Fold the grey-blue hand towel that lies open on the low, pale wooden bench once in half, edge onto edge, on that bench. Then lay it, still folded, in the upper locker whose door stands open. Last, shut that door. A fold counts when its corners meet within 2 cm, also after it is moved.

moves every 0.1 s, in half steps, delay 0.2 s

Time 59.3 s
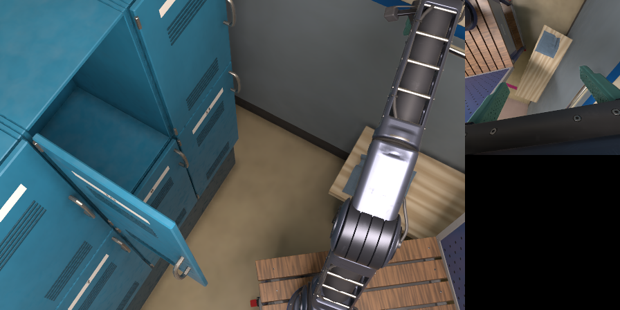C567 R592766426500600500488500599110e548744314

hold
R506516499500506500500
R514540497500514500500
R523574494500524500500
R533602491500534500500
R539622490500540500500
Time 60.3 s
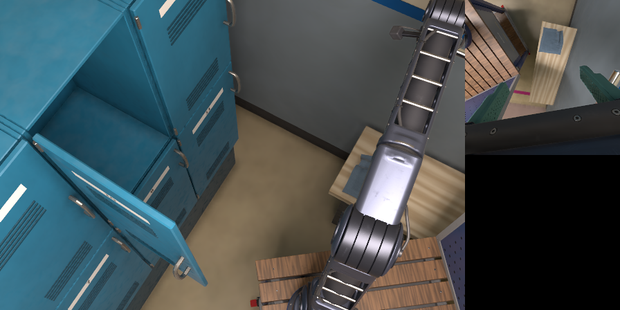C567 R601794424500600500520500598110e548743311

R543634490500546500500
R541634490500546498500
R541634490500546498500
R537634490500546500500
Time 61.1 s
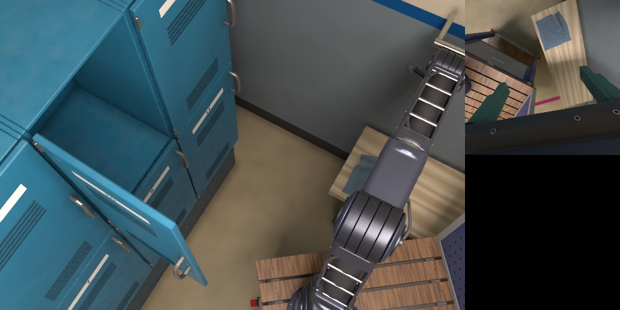C567 R614841421500600500568500573110e551745320

R516636498500548500500
R510634499500548500500
R508634499500548498500
R504632502500548500500
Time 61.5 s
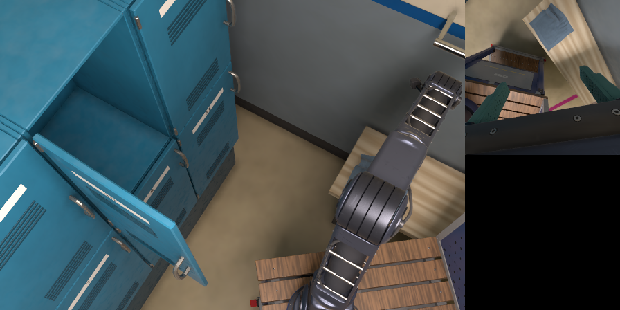C567 R617864421500600500586500551110e553747330

R500632502500548500500
R494630505500546500500
R488630505500546500500
R485628508500546500500e511538587
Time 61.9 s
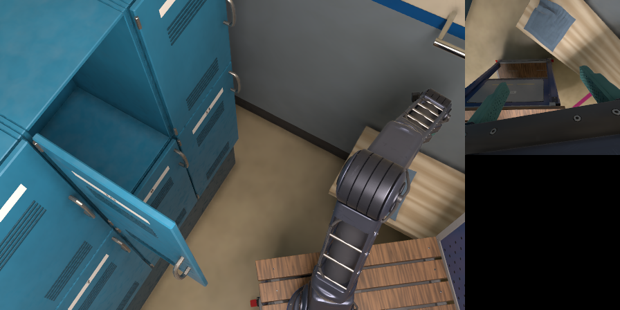C567 R618887421500600500597500525110e555752344

R483628508500548500500e511542589
R481628508500548500500e509548592
R479628510500548500500e507552594
R477628510500548498500e507558594
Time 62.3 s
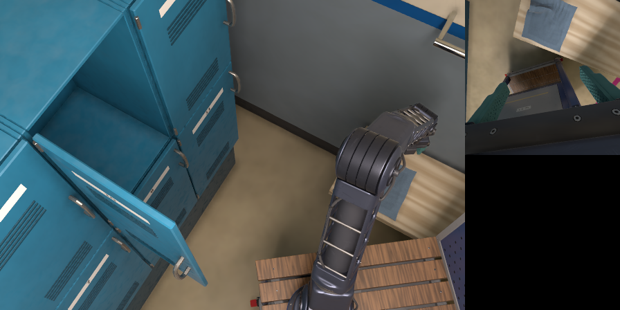C567 R615910423500600500600500497110e557759360

R479626510500548498500e509562594
R479626508500548500500e511566591
R479624508502546500500
R481612508502540500500
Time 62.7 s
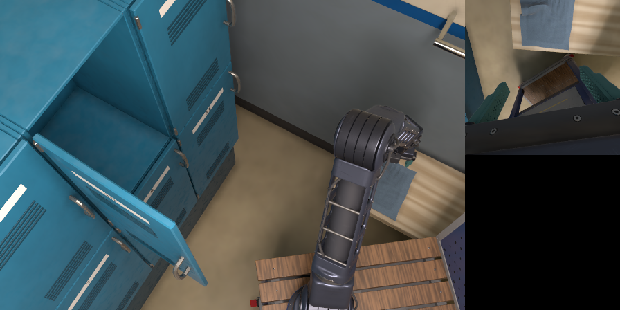C567 R611932424500600499595500468110e558770377

R484588506500532500500
R490556503500522500500
R492528503
hold
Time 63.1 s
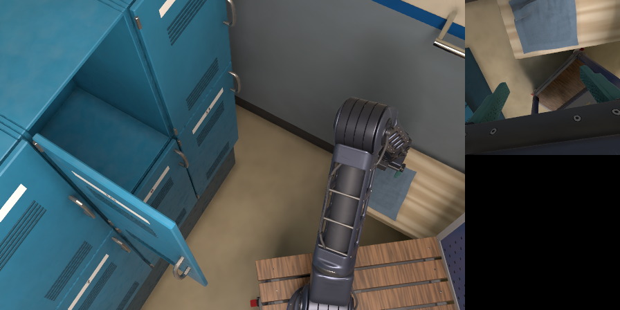C567 R608948425500600500586500449110e560780388

hold
hold
R502520516500496500460
R503544534500492498460
R504576556500488496460
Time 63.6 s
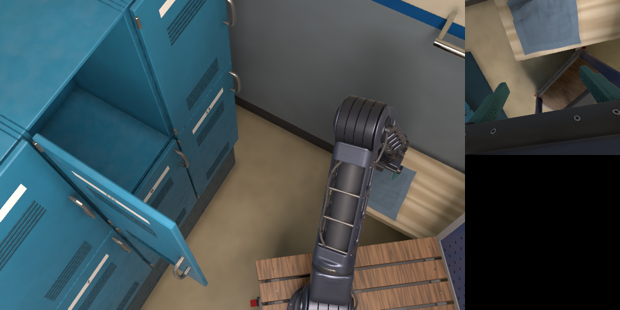C567 R608950426500600500585500448110e561781390

R503594570497484494500
R504608580497482494500
R504612584497480494500
R507612586499480494500
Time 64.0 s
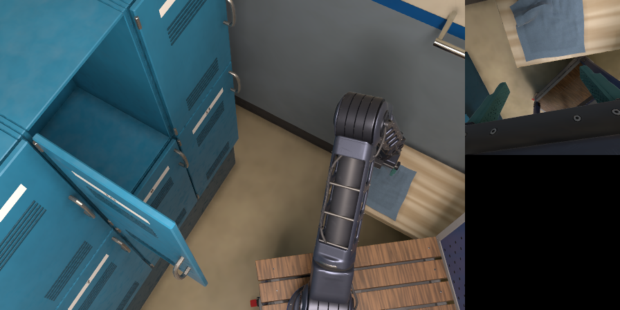C567 R608962435502600499589497454110e562795402

R505612586499480492500
R504612584499480492460
R504612584499480492469
R504610582499480494500
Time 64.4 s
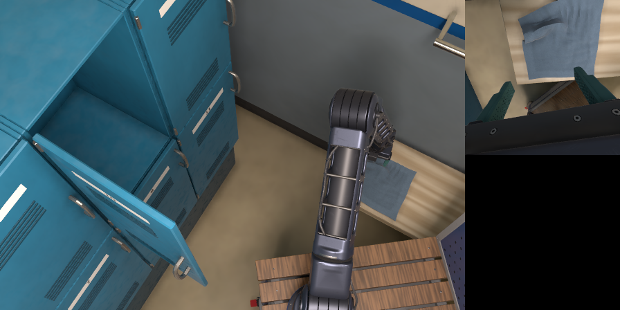C567 R609982450506600498593493465073e561815415

R504606582499480494500
R503590568499484494500
R503568552500488496500
R501538530
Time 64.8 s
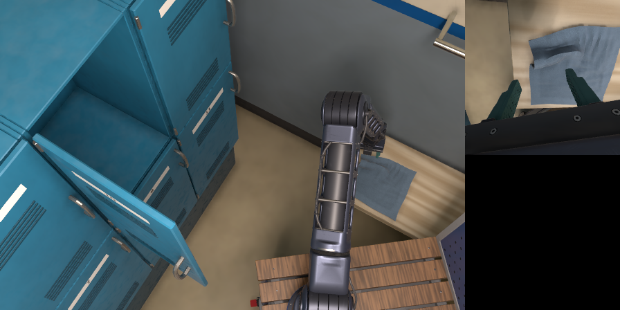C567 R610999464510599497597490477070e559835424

R501518514
R500504504502498500500
hold
hold
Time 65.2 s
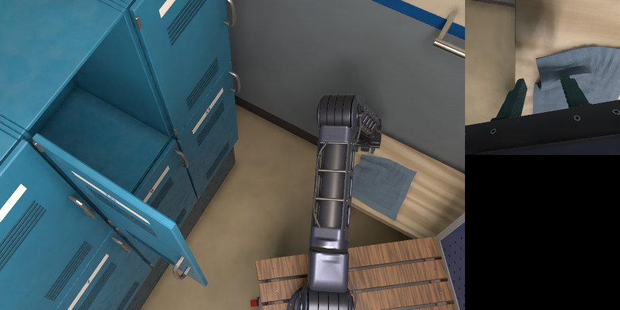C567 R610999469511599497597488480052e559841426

hold
hold
hold
R500520498500502500480
R500540498498504500500
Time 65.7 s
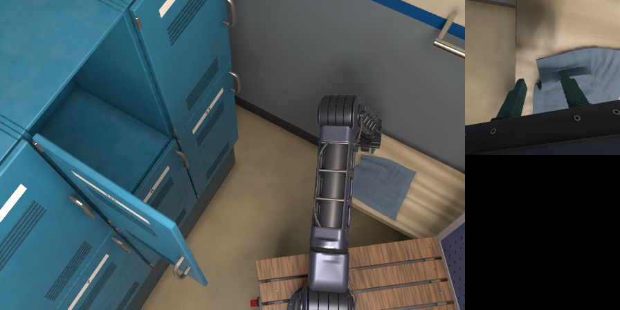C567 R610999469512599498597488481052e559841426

R500560496498506500500
R500564498500506498500
R500560498
R498552500
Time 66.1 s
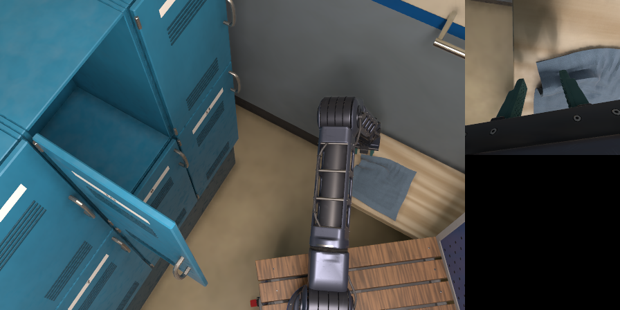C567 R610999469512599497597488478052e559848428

R500542500500502500500
R500536498
R500524500
hold
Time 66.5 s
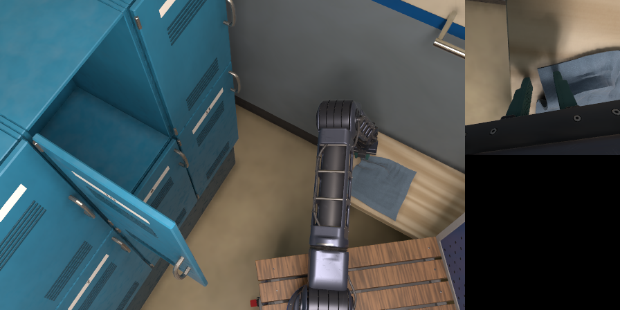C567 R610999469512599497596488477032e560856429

hold
R500504500500500500468
hold
hold
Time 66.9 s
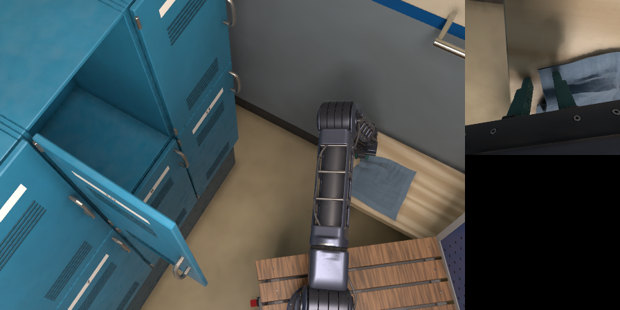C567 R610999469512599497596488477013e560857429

hold
hold
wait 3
R516488496
R532466495500504502500
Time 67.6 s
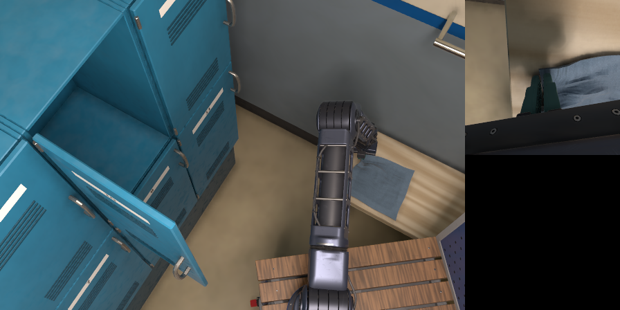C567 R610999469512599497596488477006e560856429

R555438490500508504500
R569420485503512506500
R584414473503516506500e565426471
R591420461503520508500e575430466
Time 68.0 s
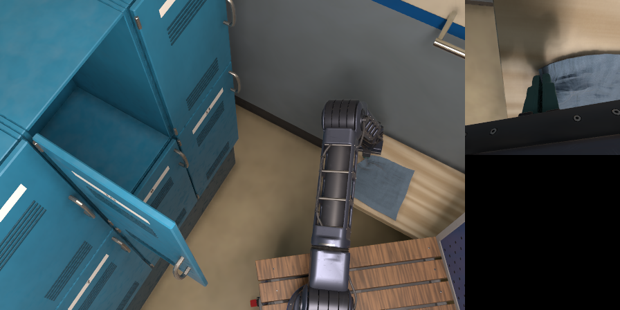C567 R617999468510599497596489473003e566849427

R600442452503524510500e589448465
R605466447503524510500
R607502449503522510500
R604528453503520508500
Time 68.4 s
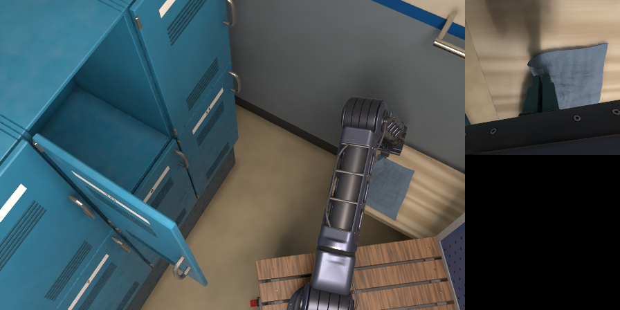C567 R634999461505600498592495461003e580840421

R587538465503516506500
R564532475502510504500
R537518486502506502500
hold
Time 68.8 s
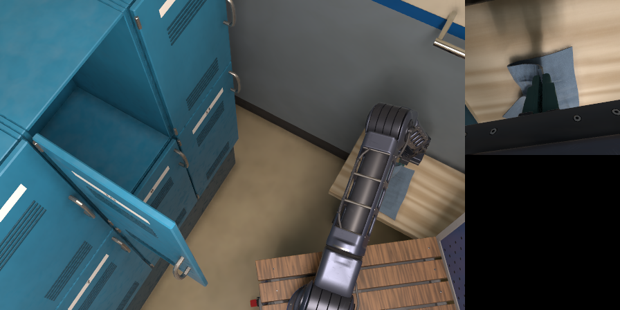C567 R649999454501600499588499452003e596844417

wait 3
R500500500
hold
hold
R502504500503500506500
R504506502505498512500
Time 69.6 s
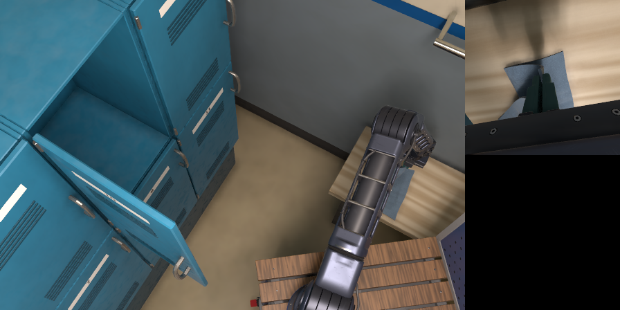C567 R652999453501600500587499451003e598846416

R508512503510496519500e565512469
R511516507513494527500e577520464
R515518507517494530500e581532462
R517518504517494532500e577538464
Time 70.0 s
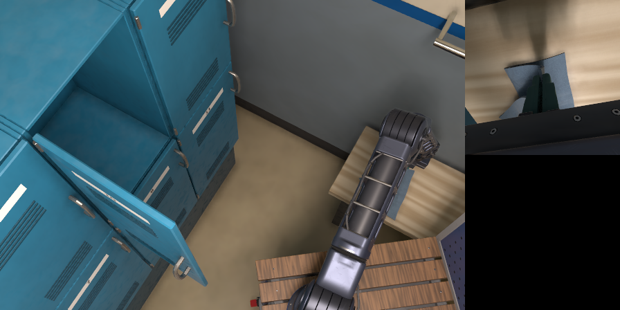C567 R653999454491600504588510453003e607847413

R520524500515496527500e558544474
R525530493510496519500e537550488
R529532491507498511500e514550501
R529530487505498506514e499546510
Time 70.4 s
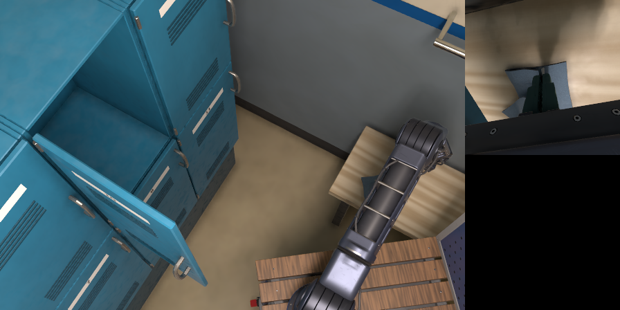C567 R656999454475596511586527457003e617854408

R521520490
R512510495500500500500
hold
hold
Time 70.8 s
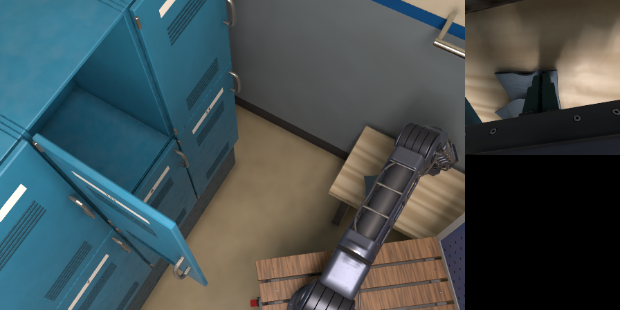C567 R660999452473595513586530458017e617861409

hold
hold
R500480498e479488510
R500456496500502498517e454474523
R477440490496512496500e412456543
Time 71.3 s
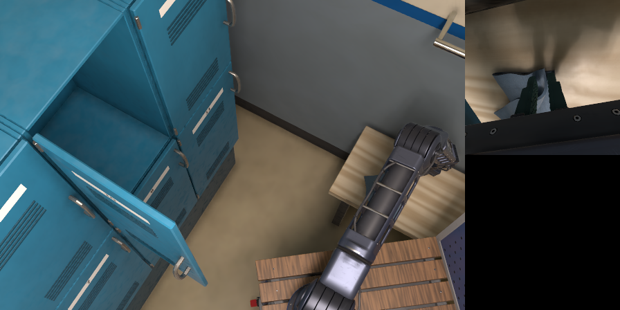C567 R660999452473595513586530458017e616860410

R446440485491524493500e390438547
R417448478489534489500e384428542
R405454475487540487500
R399460472486540485500
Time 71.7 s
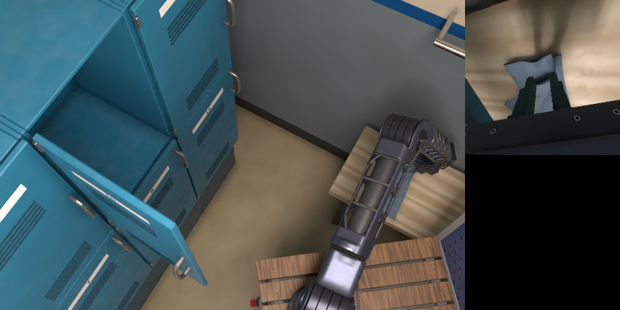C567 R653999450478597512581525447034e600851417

R397464474485542487500
R397464472485540487500
R397464472485542487500
R397464472486540485500
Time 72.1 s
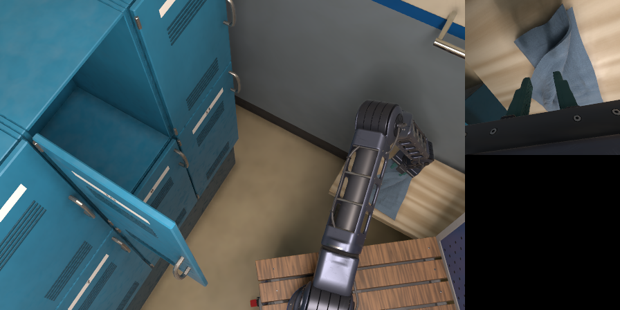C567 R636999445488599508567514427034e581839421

R399464474487540487500
R415470476489534489500e394464505
R434476481491528491500e416474502
R461486488493516495500
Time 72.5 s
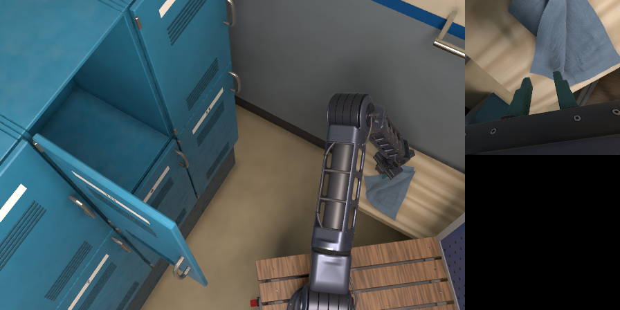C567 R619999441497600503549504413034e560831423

R479492494
hold
hold
R500500500500500500500
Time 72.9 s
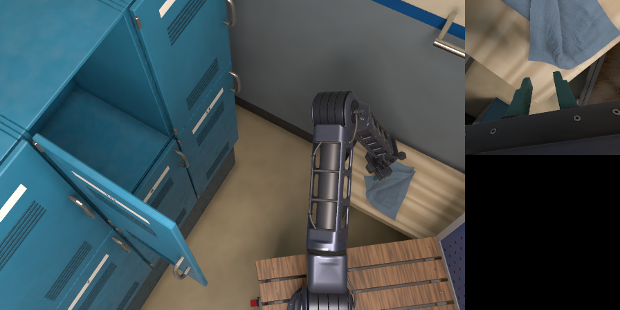C567 R613997439500600500543500409034e554829423

hold
R500504502500504500497
R501516506498510500497
R501532512494518499500
R502552520492526497500
R502566524490534497500
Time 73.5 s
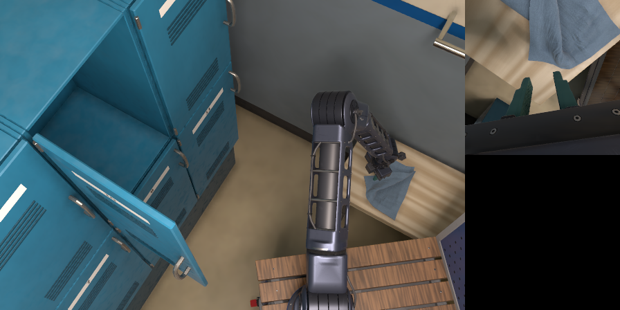C567 R613998440500600499539500408034e552832424

R505572526490538497500
R505572526490538497500
R502568524490536497500
R502564520492530497500
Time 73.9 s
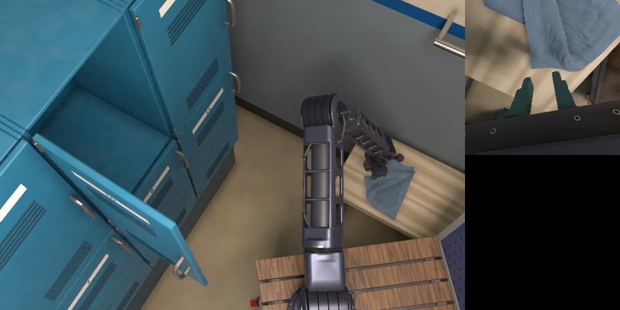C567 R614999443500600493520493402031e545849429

R501556514494522499500
R501550508
R500544504
R500536500
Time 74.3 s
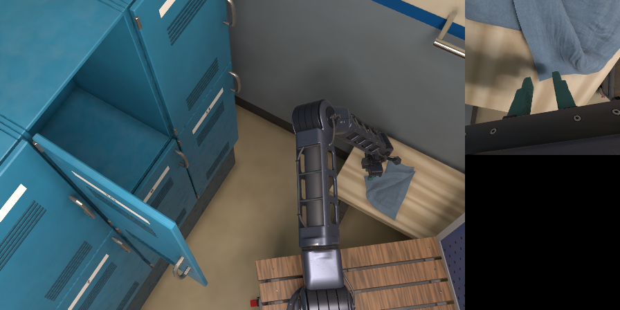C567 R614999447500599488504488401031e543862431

hold
hold
R500506500500500500469
hold
